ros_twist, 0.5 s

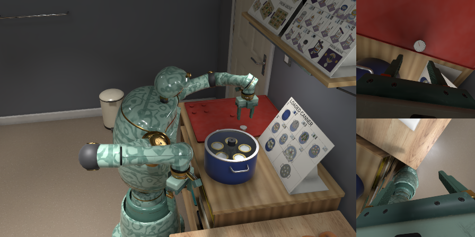R 229 -419 195, 0 0 -100, -48 -88 0, 110. L 516 257 137, -1 0 -100, 94 33 -1, 62. Base. Camera 319 -1267 1100, -9 83 -54, 99 10 -1

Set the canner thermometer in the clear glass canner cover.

right_twist: {linear: {x: 0.000, y: 0.000, z: 0.000}, angular: {x: 0.00, y: 0.00, z: 0.00}}
right_gripper: {position: 0.110}
left_twist: {linear: {x: 0.011, y: 0.035, z: -0.104}, angular: {x: 0.00, y: 0.00, z: -0.12}}
left_gripper: {position: 0.062}
cmd_vel: {linear: {x: 0.000, y: 0.000}, angular: {z: 0.000}}
